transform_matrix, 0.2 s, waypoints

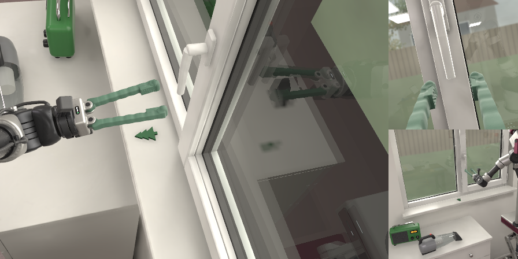R 472 352 512, 99 0 17, 0 -100 0, 46. Camera 297 -119 1174, 29 49 -83, 95 -28 16
matrix: -0.172 0.001 0.985 0.472 -0.004 -1.000 0.000 0.352 0.985 -0.004 0.172 0.512; gripper: 0.046

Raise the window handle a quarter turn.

matrix: -0.206 -0.002 0.979 0.475 -0.003 -1.000 -0.003 0.351 0.979 -0.004 0.206 0.529
